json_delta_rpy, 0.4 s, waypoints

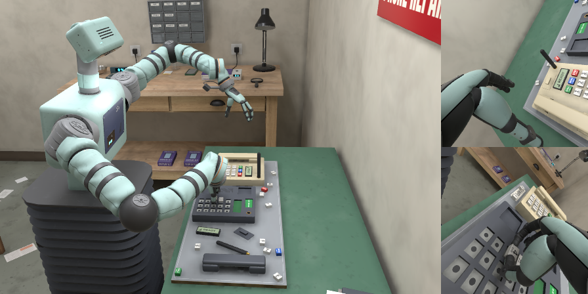R 430 -65 44, -1 0 -100, 1 100 0, 8, tips 14 24 90, 17 52 92, 6 38 53. L 493 253 215, 0 0 -100, -91 42 0, 81, tips 13 10 103, 18 -89 104, 3 -90 105. Base. Camera 577 -1141 756, -10 90 -43, 99 10 -3

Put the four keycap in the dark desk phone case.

{"right": {"position": {"x": -1.6, "y": 0.4, "z": -0.1}, "rotation": {"roll": 0.0, "pitch": 0.5, "yaw": -0.5}, "grip": 0.00, "thumb": {"thumb_x": 2.3, "thumb_y": 14.9, "thumb_z": -7.2}, "index": {"index_x": 0.9, "index_y": -15.8, "index_z": -9.4}, "middle": {"middle_x": 0.0, "middle_y": 0.0, "middle_z": 0.1}}, "left": {"position": {"x": -1.1, "y": -0.1, "z": 0.7}, "rotation": {"roll": 0.0, "pitch": -0.1, "yaw": 0.0}}, "base": {"forward": 0.1, "left": 0.1, "turn_left": 0.0}}
